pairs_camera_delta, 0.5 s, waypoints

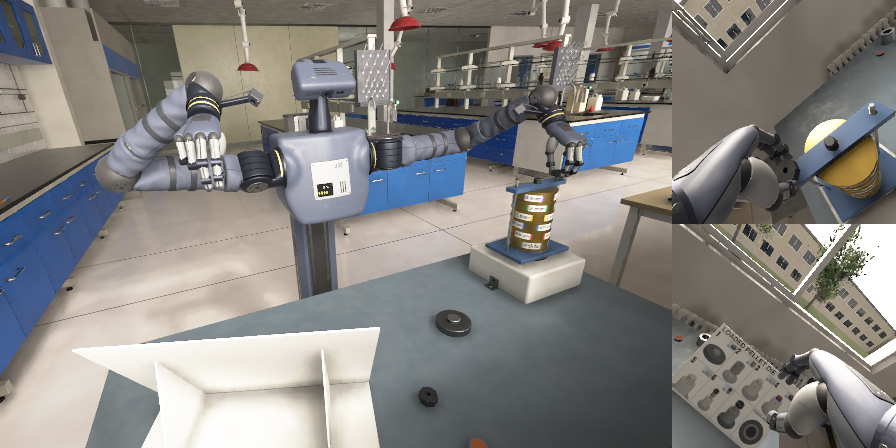R -219 -75 609, 10 99 12, 17 10 -98, 46, tips 15 16 125, 24 78 126, 6 78 125, -10 40 66, -22 39 60. L 630 -149 938, 6 93 36, -31 -32 90, 24, tips 16 -26 124, 24 -65 125, 5 -65 126, -10 -43 56, -22 -42 51. Base. Camera 574, -5 -93 -38

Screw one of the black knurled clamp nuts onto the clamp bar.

R: position x=+0 y=+0 z=+0 grip=+1 thumb thumb_x=+0 thumb_y=+0 thumb_z=+0 index index_x=+0 index_y=+0 index_z=+0 middle middle_x=+0 middle_y=+0 middle_z=+0 ring ring_x=+0 ring_y=+0 ring_z=+0 little little_x=+0 little_y=+0 little_z=+0 | L: position x=-1 y=-1 z=+0 rotation rx=+0.9 ry=+25.6 rz=+10.4 grip=-15 thumb thumb_x=+2 thumb_y=-29 thumb_z=-11 index index_x=-3 index_y=+16 index_z=-5 middle middle_x=+0 middle_y=+16 middle_z=-7 ring ring_x=+0 ring_y=+0 ring_z=+0 little little_x=+1 little_y=+1 little_z=+1 | base forward=+0 left=+0 turn_left=+0.0
